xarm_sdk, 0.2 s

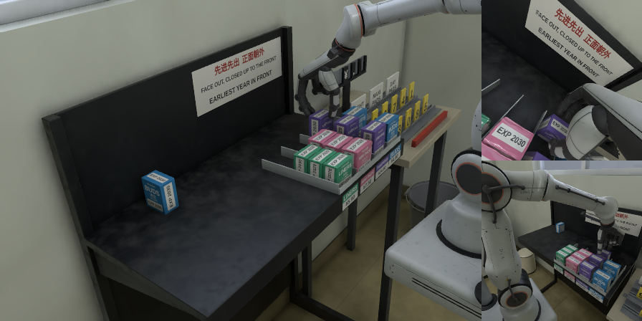R 567 -43 102, -10 -3 -100, 99 12 -10, 57, tips 21 27 177, 34 105 178, 9 105 178, -14 57 93, -31 55 85. Base. Camera -262 942 651, 68 -55 -48, -66 -75 -8
arm.set_servo_cartesian([566.9, -43.4, 102.4, -174.4, 0.9, 96.7])
arm.set_gripper_position(354)
arm.move_thumb(21.4, 26.9, 176.8)
arm.move_index(33.9, 105.0, 177.8)
arm.move_middle(9.3, 105.1, 178.1)
arm.move_ring(-14.3, 57.4, 93.0)
arm.move_little(-30.7, 55.4, 85.0)
base.move(0.0, 0.0, 0.0)

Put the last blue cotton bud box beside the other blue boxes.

arm.set_servo_cartesian([569.6, -9.5, 143.5, -174.1, -1.8, 91.0])
arm.move_thumb(21.5, 27.6, 176.7)
arm.move_index(34.0, 104.9, 177.6)
arm.move_middle(9.2, 104.9, 177.8)
arm.move_ring(-14.3, 57.5, 93.2)
arm.move_little(-30.4, 55.4, 85.0)
